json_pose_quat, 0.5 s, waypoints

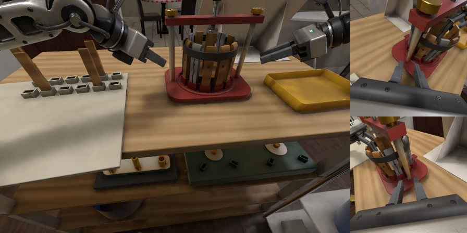R 587 -218 103, 24 81 -53, 96 -28 0, 27. L 519 96 110, 56 -52 -64, -68 -74 0, 28. Base. Head 5 44. Camera 122 8 281, 71 7 -70, 10 -100 0
{"right": {"position": [0.587, -0.218, 0.103], "rotation": [0.291, -0.701, -0.524, -0.388], "gripper": 0.027}, "left": {"position": [0.519, 0.096, 0.110], "rotation": [0.153, 0.844, -0.330, 0.394], "gripper": 0.028}, "base": [0.000, 0.000, 0.000], "head": [0.096, 0.770]}

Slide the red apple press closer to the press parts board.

{"right": {"position": [0.605, -0.157, 0.062], "rotation": [0.290, -0.701, -0.524, -0.388]}, "left": {"position": [0.561, 0.060, 0.062]}, "head": [0.098, 0.770]}
